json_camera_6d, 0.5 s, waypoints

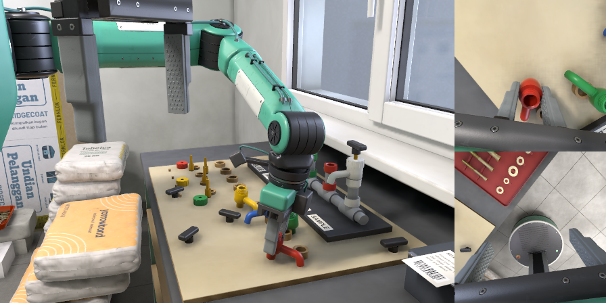R -73 -34 330, 2 96 28, -41 26 -87, 110. L 85 163 702, -13 93 35, 48 -25 84, 30. Base. Camera 403, -2 -96 -28
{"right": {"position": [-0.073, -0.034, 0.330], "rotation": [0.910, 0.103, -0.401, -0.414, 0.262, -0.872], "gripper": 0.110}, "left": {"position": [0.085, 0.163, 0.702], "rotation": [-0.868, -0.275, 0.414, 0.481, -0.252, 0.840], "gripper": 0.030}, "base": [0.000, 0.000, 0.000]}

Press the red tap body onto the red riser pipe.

{"right": {"position": [-0.073, -0.034, 0.330], "rotation": [0.910, 0.104, -0.401, -0.414, 0.261, -0.872], "gripper": 0.110}, "left": {"position": [0.092, 0.132, 0.694], "rotation": [-0.944, -0.216, 0.251, 0.309, -0.302, 0.902], "gripper": 0.000}, "base": [0.000, 0.000, 0.000]}
